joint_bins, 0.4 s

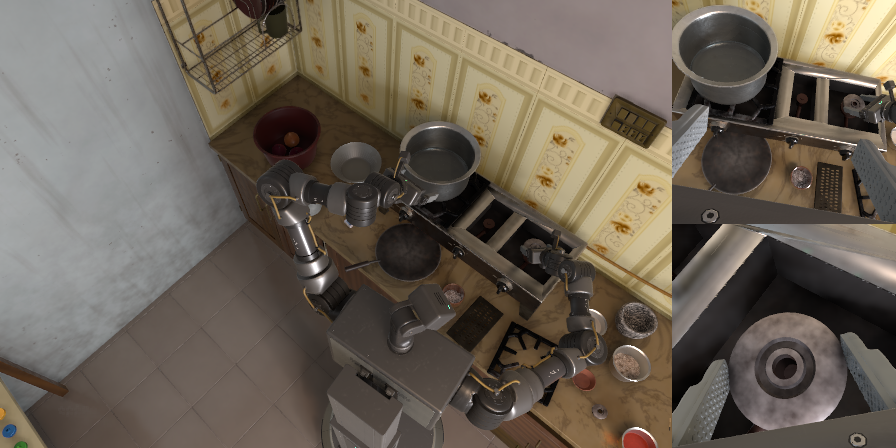R joints 69 28 -62 72 -56 -19 -104, 737 -158 1022, 53 41 -74, 62 -79 0, 84. L joints 166 34 -98 118 -80 25 -10, 423 193 1515, 74 -10 -66, -14 -99 0, 110. Torso joints 824. Base. Camera -325 -173 2692, 37 35 -86, 60 -80 -6

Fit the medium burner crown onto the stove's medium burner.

125 128 127 127 133 128 125 183 128 128 128 128 128 128 128 255 128 128 128 128
